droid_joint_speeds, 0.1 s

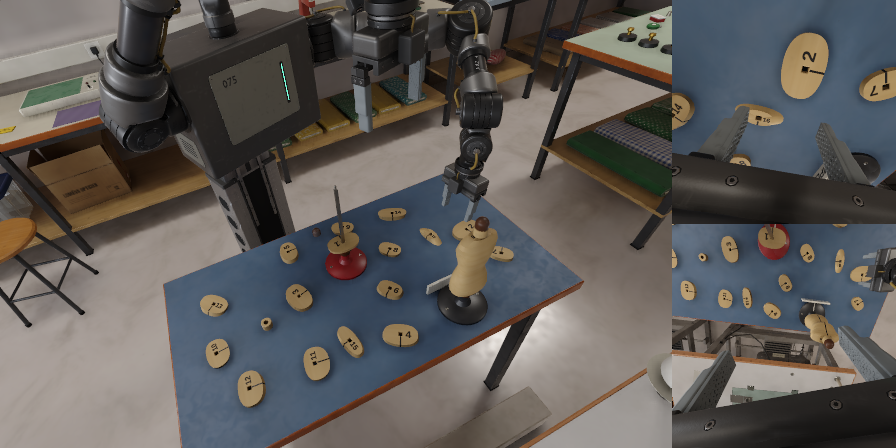R joints 150 -13 -144 73 -29 74 -171, 528 1 534, 0 0 -100, 0 100 0, 110. L joints 94 37 -120 95 -58 6 45, 527 287 102, -3 -11 -99, 98 -20 0, 72. Torso joints 761. Base. Camera 861 -409 809, -56 44 -71, 70 71 -11

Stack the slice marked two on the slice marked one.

[0.01, 0.01, 0.01, 0.02, 0.00, -0.01, 0.00, 0.00, -0.20, -0.14, -0.11, -0.41, 0.05, -0.12, -0.16, 0.35, 0.001, 0.000, 0.000, 0.00]
